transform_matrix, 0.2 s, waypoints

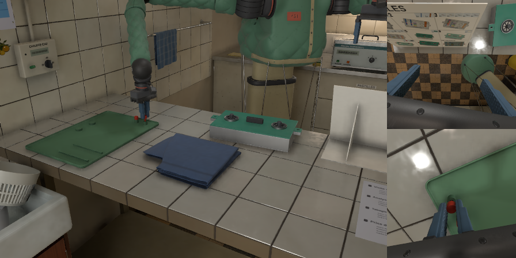R 288 -784 49, 0 0 -100, 63 -78 0, 16. L 657 3 397, 0 0 -100, -81 -59 0, 110. Base. Camera 1707 -849 589, -90 18 -40, 20 98 0
right matrix: 0.779 0.627 0.002 0.288 0.627 -0.779 0.002 -0.784 0.003 0.000 -1.000 0.049; gripper: 0.016
left matrix: 0.592 -0.806 -0.001 0.657 -0.806 -0.592 0.002 0.003 -0.002 0.000 -1.000 0.397; gripper: 0.110
base: 0.000 0.000 0.000

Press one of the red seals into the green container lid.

right matrix: 0.779 0.627 0.002 0.288 0.627 -0.779 0.002 -0.784 0.003 0.000 -1.000 0.086; gripper: 0.000
left matrix: 0.592 -0.806 -0.001 0.657 -0.806 -0.592 0.002 0.004 -0.002 0.000 -1.000 0.397
